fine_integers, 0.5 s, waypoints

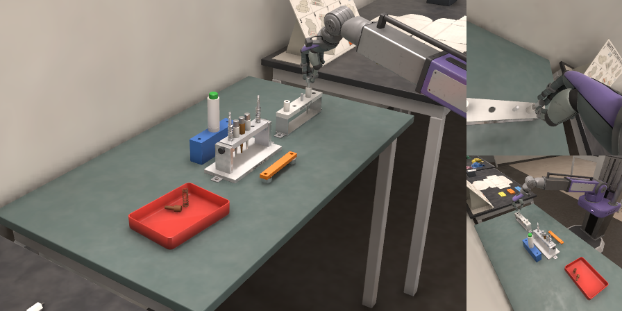R 805 -113 134, 1 -2 -100, 92 -40 2, 11, tips 15 34 122, 23 61 123, 7 59 123, -9 31 78, -18 32 69. Base. Camera -222 1408 824, 58 -67 -47, -75 -66 0
80500,-11288,13365,26127,17072,2,1118,1470,3418,12206,2347,6148,12261,651,5923,12305,-864,3103,7767,-1762,3207,6900,0,0,0

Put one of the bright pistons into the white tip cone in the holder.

80495,-11317,13346,26127,17072,1,0,1556,4257,11929,2256,5753,12175,552,5414,12113,-876,3051,7434,-1677,3142,6628,7,-6,-1
